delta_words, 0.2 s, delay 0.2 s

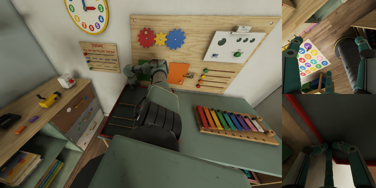R -74 560 758, 8 91 40, -94 20 -29, 12, tips 0 -11 146, 16 10 147, -10 6 147. L -565 300 -52, 0 100 0, 27 0 96, 142, tips 0 82 147, 71 -41 147, -71 -41 147. Base. Head -75 41. Camera 590, 0 66 75, 100 0 0

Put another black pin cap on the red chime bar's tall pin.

R left 3 down 2 near 17t500500500i500500500m499500500 L tipaway 0 B500500500 E501500
